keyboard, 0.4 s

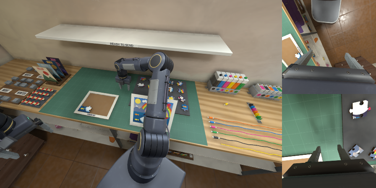R -132 614 599, 0 100 0, 97 0 -24, 56. L -424 435 129, 0 100 0, -60 0 -80, 110. Base. Head -53 49. Camera 675, 0 75 66, 100 0 0

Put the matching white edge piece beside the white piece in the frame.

R> d109 f1 w28 e1 L> w1
